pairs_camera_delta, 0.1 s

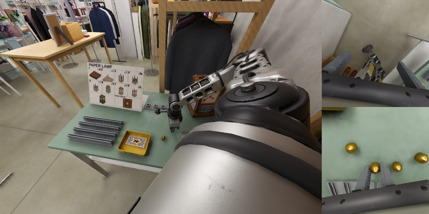R 66 126 634, 0 71 70, -5 -70 71, 23. L -410 355 -12, 0 71 71, -20 -69 69, 110. Base. Head -50 45. Camera 574, 0 -71 -71

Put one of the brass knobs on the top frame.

R: position x=+0 y=-10 z=-10 rotation rx=-0.1 ry=+0.1 rz=-0.1 grip=-23 | base forward=+0 left=+0 turn_left=+0.0 | head pan=+0.2 tilt=+0.0
